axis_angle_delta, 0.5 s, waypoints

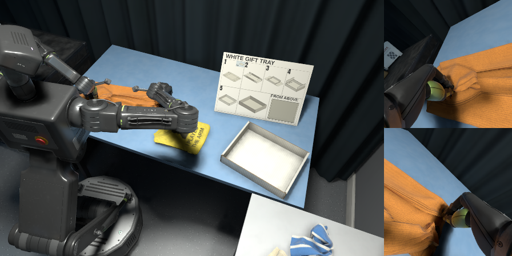R 460 -327 833, 16 1 -99, 99 2 16, 0, tips 15 44 124, 22 50 126, 5 53 127, -12 47 121, -27 49 109. L 396 14 837, 7 3 -100, -86 -50 -8, 0, tips 15 -40 125, 22 -51 126, 4 -49 125, -12 -47 122, -28 -49 110. Base. Camera -549 -674 1892, 62 11 -78, 20 -98 1

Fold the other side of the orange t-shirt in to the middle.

right position: -1.5 0.0 0.0; gripper: 3.3; thumb: 0.0 -2.2 0.0; index: 0.0 2.0 0.0; middle: -0.2 1.8 -0.2; ring: 0.0 2.1 0.1; little: 0.0 2.2 0.0
left position: -0.9 -0.4 0.0; gripper: 3.4; thumb: 0.0 1.8 -0.1; index: -0.1 -2.0 0.0; middle: 0.0 -2.1 0.0; ring: 0.0 -2.1 0.0; little: 0.0 -2.1 0.0
base: 0.0 0.0 0.0
